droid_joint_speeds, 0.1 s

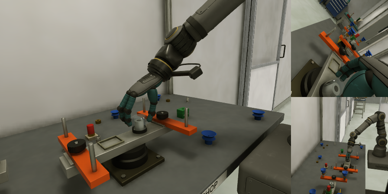R joints -5 7 25 123 60 32 -101, 366 283 100, 11 10 -99, 16 98 11, 44, tips 11 11 104, 18 67 105, 4 67 105. Torso joints 519. Base. Camera 58 506 247, 76 -61 -23, -63 -77 -6

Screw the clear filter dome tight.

[-0.09, 0.09, -0.07, -0.20, -0.43, 0.19, 0.53, 0.46, 0.000, 0.000, 0.000, 0.000, 0.000, 0.000, 0.000, 0.000, 0.000, 0.000, 0.000, 0.000, 0.00]
